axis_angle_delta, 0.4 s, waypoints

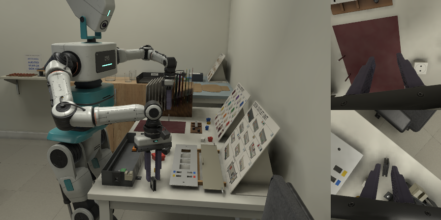R 505 -355 53, 0 0 -100, -77 -64 0, 25. L 375 326 149, 0 0 -100, 19 -98 0, 50. Base. Camera 822 -1288 579, -27 93 -26, 96 28 1

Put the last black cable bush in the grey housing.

right position: 0.0 0.0 -0.9; rotation: -0.02 -0.17 -0.98 0.9
left position: 0.0 -0.1 0.0; rotation: -0.87 0.44 -0.21 0.2
base: 0.0 0.0 0.0
